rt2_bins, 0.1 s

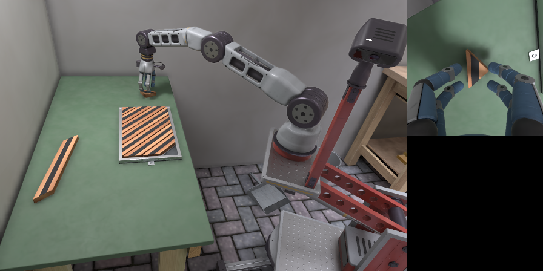R 1048 -215 50, 0 0 -100, -14 99 0, 44, tips 19 -30 146, 18 30 147, -18 30 147, -18 -30 147. Base. Camera 456 1019 767, 17 -79 -59, -95 -29 11

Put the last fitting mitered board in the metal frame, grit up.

0 128 128 123 128 128 128 169 128 128 128 128 126 128 128 126 128 128 130 128 128 128 128
